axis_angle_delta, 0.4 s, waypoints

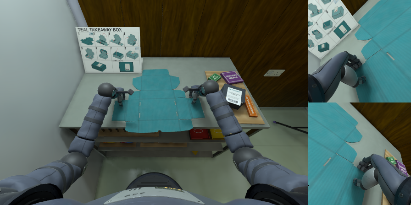R 597 -237 817, -8 0 -100, 100 0 -8, 35, tips 15 22 124, 21 73 126, 4 72 125, -12 72 122, -28 75 109. L 580 196 817, -8 0 -100, -100 0 8, 36, tips 15 -22 124, 21 -74 126, 4 -72 125, -12 -72 122, -28 -75 109. Base. Head 0 54. Camera 123 0 1438, 59 0 -81, 0 -100 0

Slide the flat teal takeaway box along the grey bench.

right position: -6.4 -0.4 -0.1; rotation: -0.03 1.00 0.04 0.5; gripper: 3.5; thumb: 0.0 0.0 0.0; index: 0.0 -0.2 0.0; middle: 0.0 0.0 0.0; ring: 0.0 0.1 0.0; little: 0.0 0.0 0.0
left position: -5.0 -0.4 -0.2; rotation: 0.14 0.99 -0.07 0.6; gripper: 3.4; thumb: 0.0 0.0 0.0; index: 0.0 0.3 0.0; middle: 0.0 0.0 0.0; ring: 0.0 0.0 0.0; little: 0.0 0.0 0.0
base: 0.0 0.0 0.0
